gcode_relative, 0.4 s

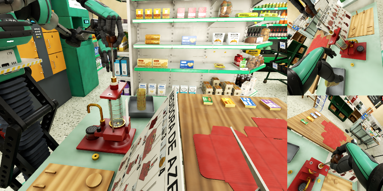R 484 -1 1191, 0 1 -100, 100 -6 0, 16, tips 15 30 124, 24 60 125, 6 62 125, -10 43 56, -22 42 51. L 376 187 1056, 0 0 -100, -64 77 0, 76, tips 15 -1 124, 24 -92 126, 6 -92 125, -10 -41 66, -21 -39 60. Camera 691 -558 1255, -16 90 -41, 99 17 -1

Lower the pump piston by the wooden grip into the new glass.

T1 G91 G1 X0.4 Y0.2 Z5.4 A0.0 B0.0 C0.0 S0.6
T2 G91 G1 X0.0 Y0.0 Z0.0 A0.0 B0.0 C0.0 S75.9
